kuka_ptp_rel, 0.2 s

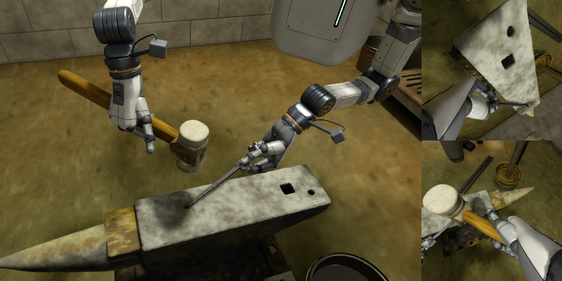R joints 68 52 -68 84 84 -76 39, 477 -199 87, -44 33 -84, 88 0 -47, 0, tips 64 96 78, 21 34 77, 5 31 63, -11 29 57, -27 32 62. L joints -15 5 -29 119 1 -53 167, 398 -20 9, 79 -60 -6, -1 -11 99, 0, tips 15 -40 124, 24 -53 126, 7 -53 125, -10 -43 56, -22 -41 51. Torso joints 456. Camera 850 93 539, -64 -29 -71, -47 88 6

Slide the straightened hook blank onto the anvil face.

R: PTP_REL {A1 0.12, A2 0.04, A3 0.03, A4 0.07, A5 0.05, A6 -0.14, A7 0.06}
L: PTP_REL {A1 3.93, A2 0.08, A3 -4.63, A4 2.60, A5 -7.79, A6 -10.64, A7 2.93}
L: GRIP(0.4)
SET_torso({t1 -1.1})
